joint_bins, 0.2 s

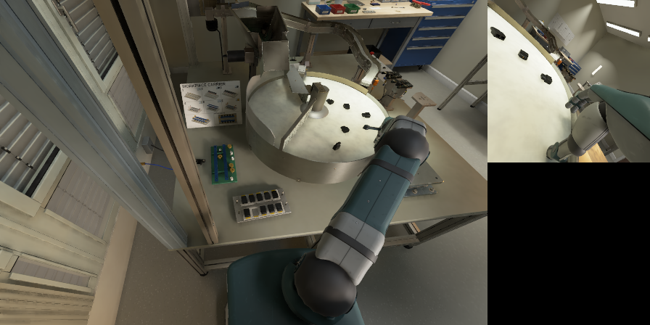R joints 44 63 60 2 -1, 654 -549 259, 23 -23 -95, 69 -65 32, 74, tips 15 0 124, 24 89 125, 7 89 125. Torso joints 723. Base. Camera 13 167 919, 62 -5 -78, -8 -100 0

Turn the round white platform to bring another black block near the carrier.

129 161 62 162 128 188 128 130 128 128 128 128 128 128 128 128 128 128 128
